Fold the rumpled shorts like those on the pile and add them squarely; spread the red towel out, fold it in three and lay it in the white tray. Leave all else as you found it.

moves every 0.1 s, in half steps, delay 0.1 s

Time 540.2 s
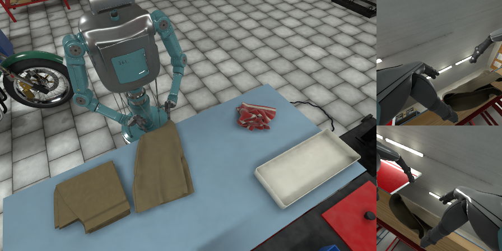C554 R434743425577508437506400495096t515488623i521605624m504606625e342719465 L466739441503509400500600509096t515513623i521395624m504394625e480719546

R547506449e594486468 L512506437492500499500
R535502456 L511502449
R526502466500502502500 L508500462
R517502477 L506502476
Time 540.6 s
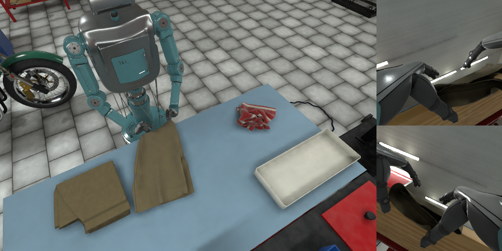C554 R445744414578499437499400500096t515488623i521605624m504606625e366716458 L468740427503499400500600499096t515513623i521395624m504394626e475718525

L505502488
hold
R498502500
hold
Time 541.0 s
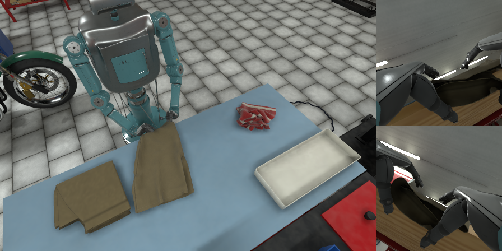C554 R447744412577499436499400500096t515488623i521605624m504606625e368716458 L469740424503500400500600500096t515513623i521395624m504394626e475718523

hold
hold
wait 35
R500494500 L498496502
R498488502502500502500 L498492504502500500500
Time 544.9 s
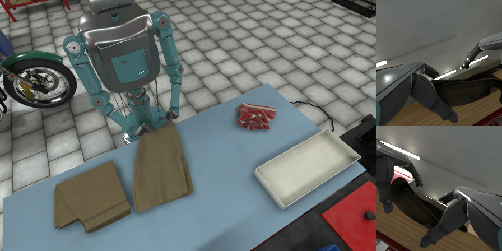C554 R447744412577500436500400500096t515488623i521605624m504606625e368716458 L469740424503500400500600500096t515513623i521395624m504394626e475718524

R496482504 L498486506
R494474506502500502500 L498482506504500500500
R494470508502500502500 L498478506504500500500
R493468510504500504500 L498476508504500500500
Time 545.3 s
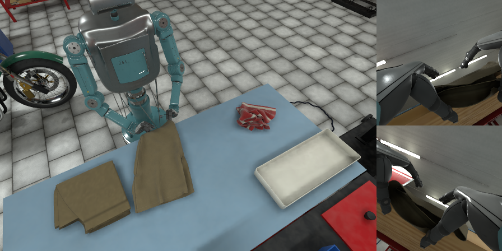C554 R446739413577502436501400498096t515488623i521605624m504606625e356716456 L468736426503503400500600503096t515513623i521395624m504394625e478718530

R493466512506500506500 L497472510508500501500
R493464512507500510500 L495472510512500501500
R495464510509498513500 L496470506514500501500
R498466508509498511500 L496472504516500501500
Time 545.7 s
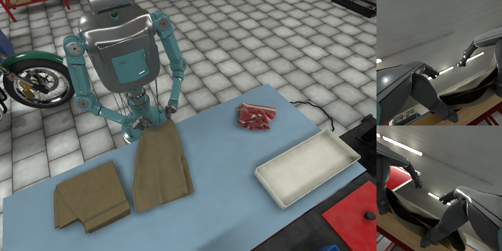C554 R445732415577511437509401493096t515488623i521605624m504606625e344716456 L468731427503511401499599511096t515513623i521395624m504394626e481718539

R500470506511500513500 L496474502518500499500
R500472502511500515500 L498476500518500499500
R502478500511500513500 L498480496516500501500
R502482498509500511500e481500513 L498484494516502501500
